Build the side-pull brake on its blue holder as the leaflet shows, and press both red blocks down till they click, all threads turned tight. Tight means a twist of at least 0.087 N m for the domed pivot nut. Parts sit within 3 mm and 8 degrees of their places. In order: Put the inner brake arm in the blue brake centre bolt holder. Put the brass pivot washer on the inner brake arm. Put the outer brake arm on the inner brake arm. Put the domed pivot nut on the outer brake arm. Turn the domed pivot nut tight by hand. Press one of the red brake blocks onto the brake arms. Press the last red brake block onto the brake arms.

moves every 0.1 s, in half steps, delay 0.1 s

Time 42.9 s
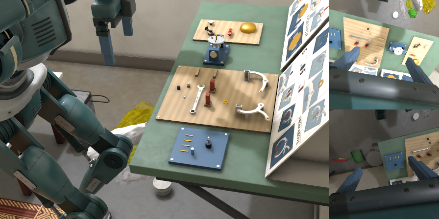C540 R465637461500600501527499596110e409593412 L502643551500600501526499596110e468600616

hold
B502498494
B505494479
B510488461
B514484447
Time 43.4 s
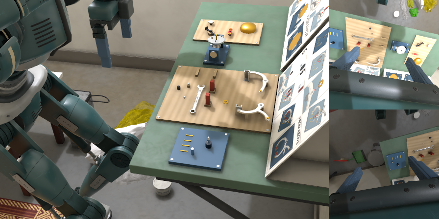C540 R462637455500600500532500595110e404593409 L504643542500600500532500595110e474600609

B515482443
B513485449
B509489464
B504495484
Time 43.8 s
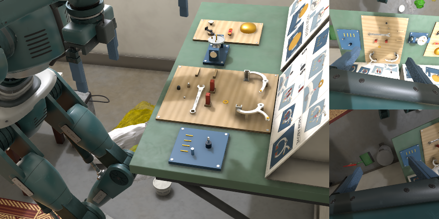C540 R454637436500600501545499589110e390593399 L508643516500600501545499589110e489600587

hold
hold
hold
hold
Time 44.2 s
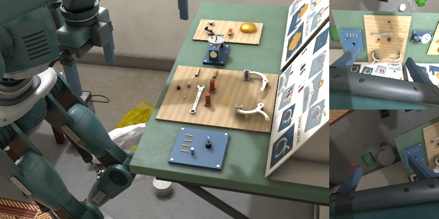C540 R454637436500600501546499589110e389593399 L508643516500600501545499589110e489600587

hold
hold
R481500464 L514514502500512500460
R462500426 L531532501500526500460
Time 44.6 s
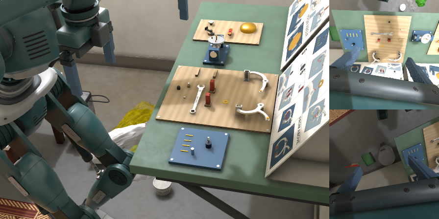C540 R452637434500600500546500589110e387594398 L509643516500600501548499588107e489600587

R453500405e432538466 L555558503500546500460
R458500414e441532475 L574576504500564500460
R473500448 L587590509499574498460
R490500480 L593594507499578498460
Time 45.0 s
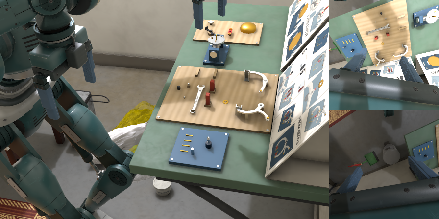C540 R444637417500600501546499589110e376601392 L523658517499600501580500561069e494609585

L593594507499578498460e524550479
L592594506499578498500e523546470
L590594507499578498500e522548466
L590594507499576498500e521552459
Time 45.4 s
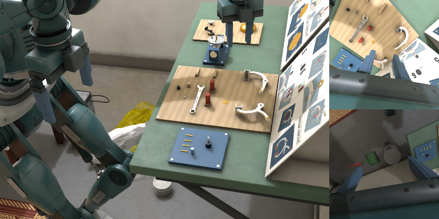C540 R444637417500600501546499589110e376601392 L542678518499600500600501509032e499620579

L580594507499568496500e520552457
L564588505499554496500e514548462
L538572501500534497500
L517554500499516498500
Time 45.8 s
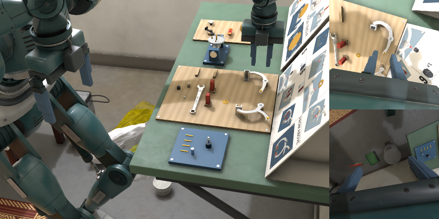C540 R444637417500600501546499589110e376601392 L555696520499600501595501470029e502630571

L506528498
hold
hold
hold
L500500500
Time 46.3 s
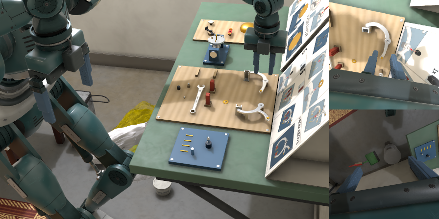C540 R444637417500600501546499589110e376601392 L556700520500600500595500468029e503632571

L500504500500500500493
L504516499
L506530498
L506542498
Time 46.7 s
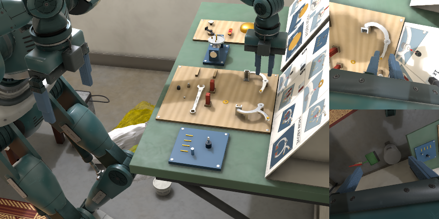C540 R444637417500600501546499589110e376601392 L557703520500600500595500468022e503634570

L502546499
L502542499
L500534500
L500520500
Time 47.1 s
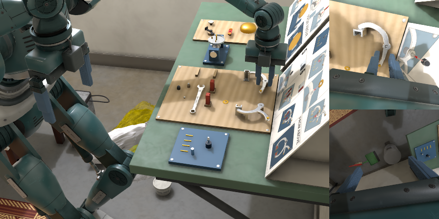C540 R444637417500600501546499589110e376601392 L557712519500600500595500468022e503638568

L500506500
hold
L500500500500498500477
hold
hold
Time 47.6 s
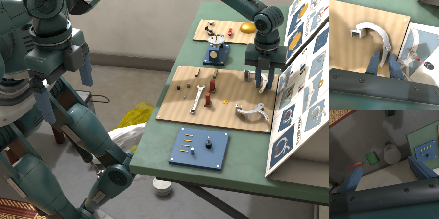C540 R444637417500600501546499589110e376601392 L557712519500600500595500469015e503639568

hold
hold
hold
L500486500
L500468500e500480503
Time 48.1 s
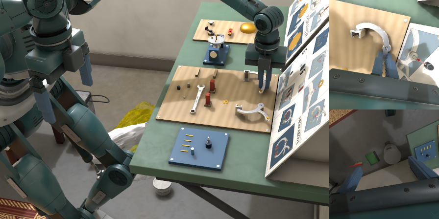C540 R444637417500600501546499589110e376601392 L557712519500600500595500469008e503638568

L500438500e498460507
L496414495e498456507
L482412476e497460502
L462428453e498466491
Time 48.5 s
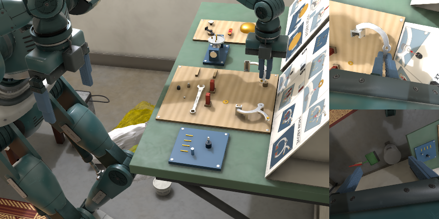C540 R444637417500600501546499589110e376601392 L557698519500600499595500469008e503630570

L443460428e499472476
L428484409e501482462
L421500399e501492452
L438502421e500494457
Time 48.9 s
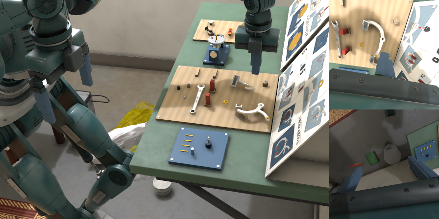C540 R444637417500600501546499589110e376601392 L544691503500600500595500469000e502626563

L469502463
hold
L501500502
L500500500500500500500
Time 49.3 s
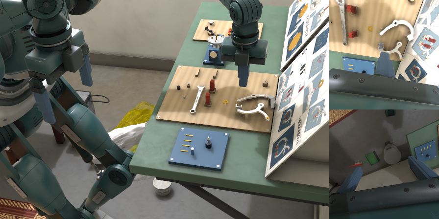C540 R444637417500600501546499589110e376601392 L538691495500600500595500469000e502625560

hold
L501502502500496500530
L510506507497480500500
L522512516493460498500
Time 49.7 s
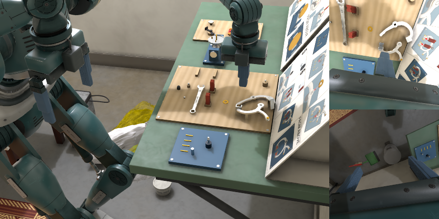C540 R444637417500600501546499589110e376601392 L539691495500600500596500471006e502626561

L531516524489444498500
L535518529487436500500
L536518528487432500500e499506531
L538518527487430502500e498506527
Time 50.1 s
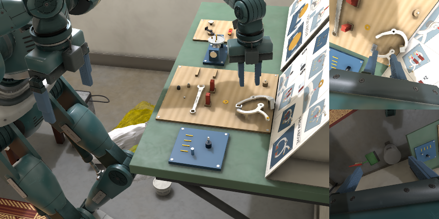C540 R444637417500600501546499589110e376601392 L545695500503600493599498512030e502628567

L538518527485430504500e499510526
L537522529485432504500e499512526
L535528529485434506500
L532536526485438506500
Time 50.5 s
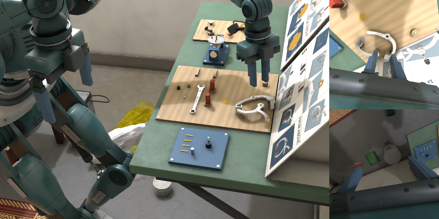C540 R444637417500600501546499589110e376601392 L553699506507599485581503558030e502631572

L523540517491458504500
L512540509494478502500
L504526502
hold
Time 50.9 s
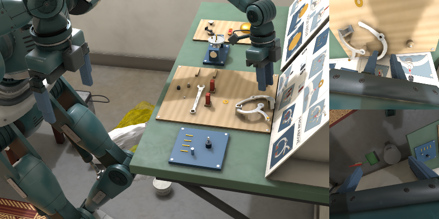C540 R444637417500600501546499589110e376601392 L557707510508598481562510577030e502635574

hold
hold
L500514497501500502496
L500528497501498502500
L501536494500498500496
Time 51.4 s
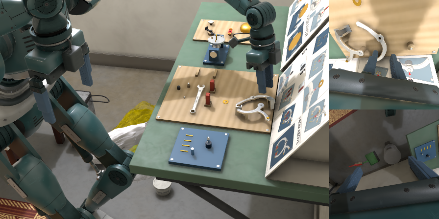C540 R444637417500600501546499589110e376601392 L557709509508598481562510578026e503637572

L502530493
L501518494500500500496
hold
hold
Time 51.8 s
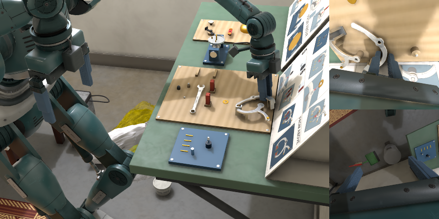C540 R444637417500600501546499589110e376601392 L557715508508598481562510578018e503639571

L500500503500500500496
hold
L500500500500500500496
hold
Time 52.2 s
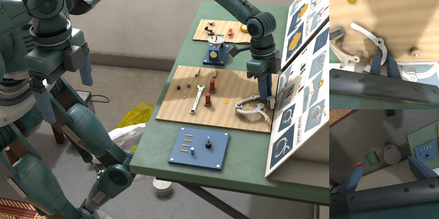C540 R444637417500600501546499589110e376601392 L557714508508598481562510578012e503639571

L500502500500500500497
hold
hold
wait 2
R509510508508502494460 L500488503e501488504
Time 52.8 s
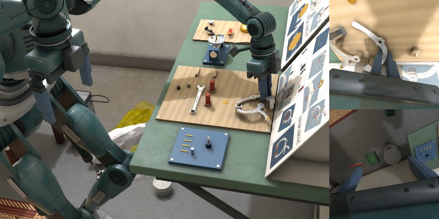C540 R444637417500600501546499589110e376601392 L557714508508598481562510578011e503639571

R519520518516504488460 L498474504e499478506
R527528525521504482460 L500448500
R529530528526504478460 L496432495500502500500
R530530530527504477460 L486420481502508499500
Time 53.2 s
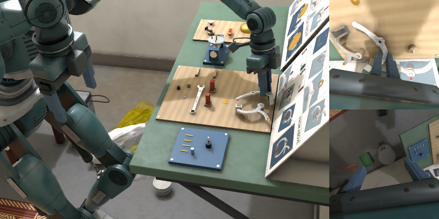C540 R448641421510599512547485587081e374606390 L557707509508598481562510578011e502634573

R530530530529506478460 L469426466506516498500
R533530530527506479463 L454442449509524498500
R533530530527504479500 L444462442509530498500e499468468
R532530529529504478500 L438472441509532498500
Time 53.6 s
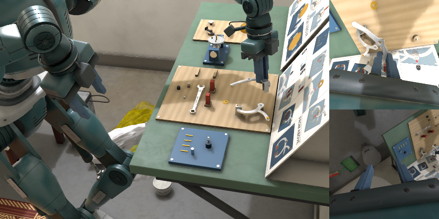C540 R455648427526592530546461580044e371614387 L550694501507598484572506570011e502627569

R529528528529504478500 L438472441509530498500
R529528528529504478500 L439472439507530500500
R530528530528504481500e488526494 L439474439507532500500
R530528530528504481500 L440474440507532500500
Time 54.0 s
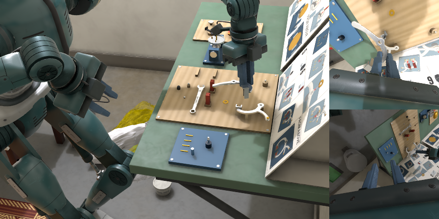C540 R461654433540579547541439568030e368621385 L537688488505599488585502552011e502623561

R530526530530504480500 L439472439507532500500e492478446
R529526528530504480500 L440472440508532501500e489478443
R529526528530502480500 L440474440508532501500e487480440
R529526528530502480500 L440474440507530502500
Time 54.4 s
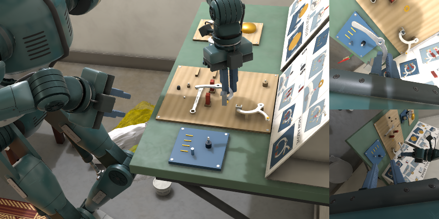C540 R467659439551561560532421552030e368627384 L524682476503600493595499531011e500618549

R528524527530502480500 L440472440507530502500
R528522527528504481500 L439472439506532501500
R529524525528502481500 L441474442506532501500
R527524525528502481500 L452480453506524501500
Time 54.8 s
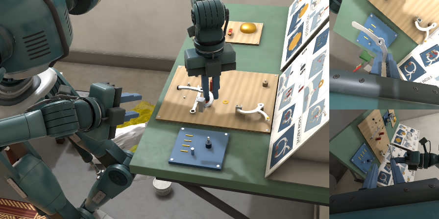C540 R473664445559540570521408534030e371635383 L512676463501600498600499508011e496617536

R525522523528502481500e517576502 L466486465504518502500
R523518523525500483500e512588506 L480490480501510502500
R519516518520500487500e508600514
R516514515519502488500e506598521
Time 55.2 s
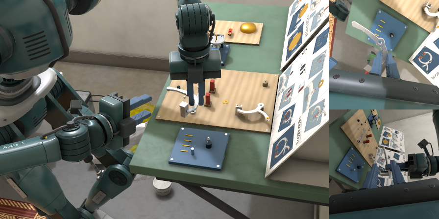C540 R478669450563519575510402516030e374652384 L505673457500600500600500497011e493616531

R516516515520502490500e502604529
R518516517520500487500e506612541
R514514512517500490500e503594540
R508508504
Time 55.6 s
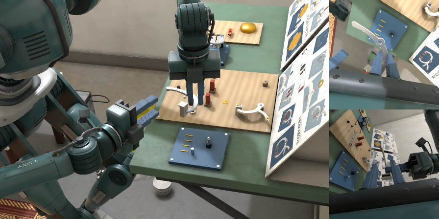C540 R482672453564503576502400503030e375673391 L505673457500600500600500497011e493616531

hold
hold
R510500513 L500500500500498503497
R521500527e525522513 L499500498498496504497
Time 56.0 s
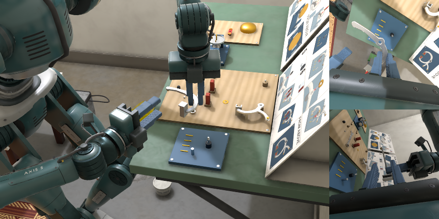C540 R483672453565501576500400501030e376675392 L505673457499600500600500498011e493617531

R537500545e545534523 L500500500500496503497
R547500555e557536529 L500500500500498500497
R547500555e559528528 L500500500500500500497
R541500547 L500500500500500500497
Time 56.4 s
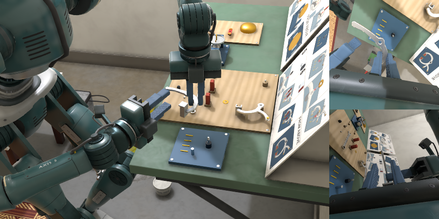C540 R491672463565500576500400500030e386682398 L505673456498600499600502500011e493617531

R531500537 L500500500500500500497
R523500527500502500494 L500498500500500500497
R512500516 L500498500500500500497
R504500505500500500494 L500500500500500500497
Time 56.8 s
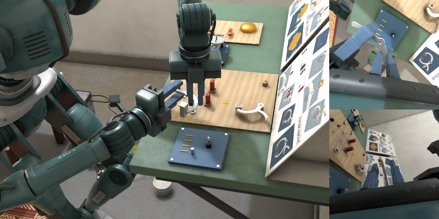C540 R497673470565500576500400500024e393682400 L505673456498600499600502500011e493617531

L500500500500500500497
R500500500500500500494 L500500500500500500497
R500500500 L500500500500500500497
R500500500500500500496 L500500500500500500497
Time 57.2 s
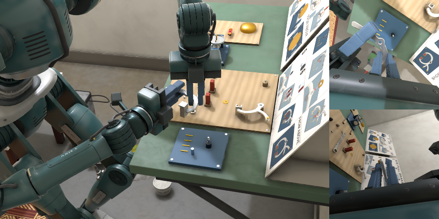C540 R497673470565500576500400500012e393682400 L505673456498600499600502500011e493617531

L500500500500500500497
R500500500500500500497 L500500500500500500504
hold
hold
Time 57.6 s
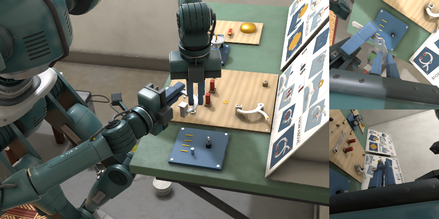C540 R497673470565501576501400500005e393682400 L505673456498600499600502500011e493617531

hold
L500502500500500500512
R500498500500500500504
hold
hold
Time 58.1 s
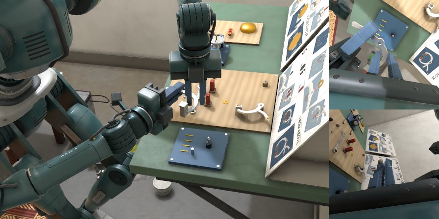C540 R497672470565500576501400500004e393682400 L505673456498600499600502500023e493617531

L500488500500500500507
L500468500e493480500
L495450504500510500500e492474503
L490440510500526500500e493470510
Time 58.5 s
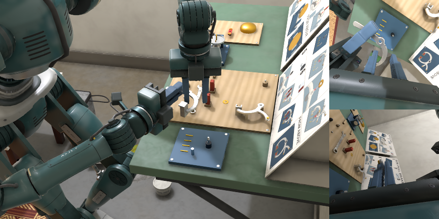C540 R497673470565501576501400500005e393682400 L505669457498600499600502499030e492614531

L480452520499550498500e501476522
L470474530499578498500e509486536
R500500500515500516500 L463494538499594498500e516498541
R500500500542500549500 L463500538499598498500e516504541
